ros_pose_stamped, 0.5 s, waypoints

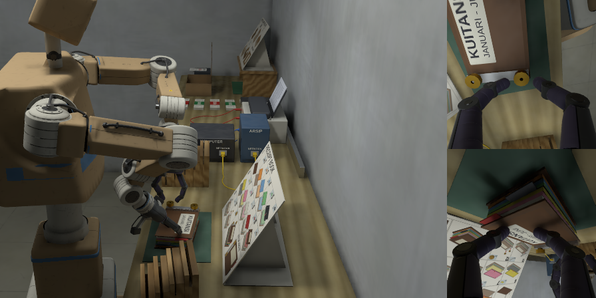R 314 -14 65, 54 36 -76, -55 84 0, 33, tips 0 -25 146, 0 24 146. L 319 128 94, -1 0 -100, -94 34 1, 32, tips 0 25 146, 0 -24 147. Base. Camera 192 -1340 859, 19 91 -37, 98 -19 2
right_pose: {position: {x: 0.3136, y: -0.0138, z: 0.0647}, orientation: {x: -0.268, y: 0.899, z: 0.101, w: 0.331}}
right_gripper: {position: 0.0329}
right_thumb: {thumb_x: 0.0000, thumb_y: -0.0250, thumb_z: 0.1458}
right_index: {index_x: 0.0000, index_y: 0.0245, index_z: 0.1463}
left_pose: {position: {x: 0.3186, y: 0.1280, z: 0.0940}, orientation: {x: 0.576, y: -0.817, z: -0.002, w: 0.003}}
left_gripper: {position: 0.0323}
left_thumb: {thumb_x: 0.0000, thumb_y: 0.0245, thumb_z: 0.1460}
left_index: {index_x: 0.0000, index_y: -0.0243, index_z: 0.1467}
base: {forward: 0.0000, left: 0.0000, turn_left: 0.000}

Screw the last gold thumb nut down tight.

right_pose: {position: {x: 0.3124, y: -0.0147, z: 0.0605}, orientation: {x: -0.270, y: 0.900, z: 0.098, w: 0.327}}
right_gripper: {position: 0.0385}
right_thumb: {thumb_x: 0.0000, thumb_y: -0.0262, thumb_z: 0.1468}
right_index: {index_x: 0.0000, index_y: 0.0285, index_z: 0.1485}
left_pose: {position: {x: 0.3195, y: 0.1287, z: 0.0782}, orientation: {x: 0.612, y: -0.791, z: 0.001, w: -0.001}}
left_gripper: {position: 0.0322}
left_thumb: {thumb_x: 0.0000, thumb_y: 0.0246, thumb_z: 0.1461}
left_index: {index_x: 0.0000, index_y: -0.0242, index_z: 0.1470}
